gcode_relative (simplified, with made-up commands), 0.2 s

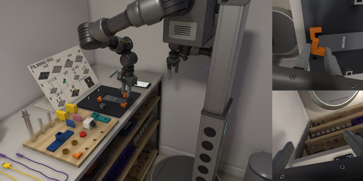R 226 -222 97, 0 0 -100, 0 100 0, 110. L 367 135 87, 9 6 -99, 98 -19 8, 29. Base. Camera -258 1043 703, 46 -75 -48, -86 -51 -2

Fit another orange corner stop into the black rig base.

T2 G91 G1 X4.8 Y-35.0 Z-5.9 A0.9 B-1.1 C10.0 S0.0
